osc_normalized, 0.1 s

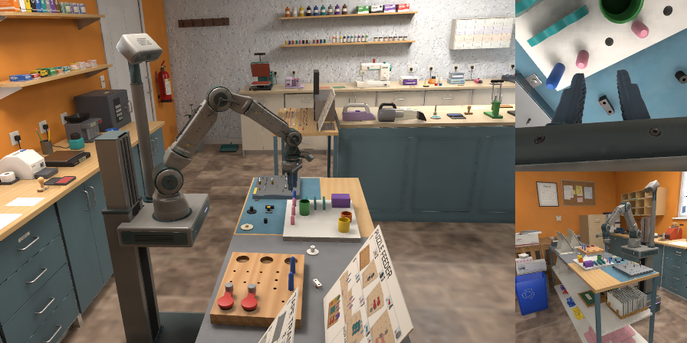R 561 176 132, -1 -1 -100, -41 -91 1, 31. Base. Camera 593 -1513 814, -10 94 -34, 99 9 -4

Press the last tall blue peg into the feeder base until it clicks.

[0.012, 0.131, -0.034, -0.005, 0.001, 0.012, 0.43, 0.000, 0.000, 0.000]
